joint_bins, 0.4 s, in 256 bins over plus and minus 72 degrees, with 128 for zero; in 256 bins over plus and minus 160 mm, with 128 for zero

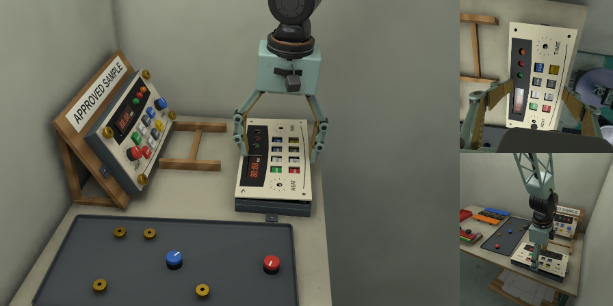R joints 14 38 117 1 23 75, 699 -165 51, 4 -1 -100, -100 -1 -4, 138. Torso joints 145. Base. Camera 707 673 604, 10 -83 -56, -99 -12 0

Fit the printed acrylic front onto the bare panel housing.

128 126 128 128 130 128 184 128 128 128 128
